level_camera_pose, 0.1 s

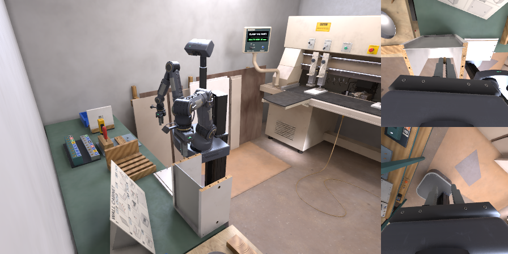R -269 865 1896, 0 100 -1, 31 0 95, 34. L -34 567 907, 0 100 0, -47 0 88, 6. Base. Camera 946, 0 43 90, 100 1 0
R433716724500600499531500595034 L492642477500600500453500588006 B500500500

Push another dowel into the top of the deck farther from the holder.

R433716723500600500530500595034 L492642476500600500453500588000 B511547533
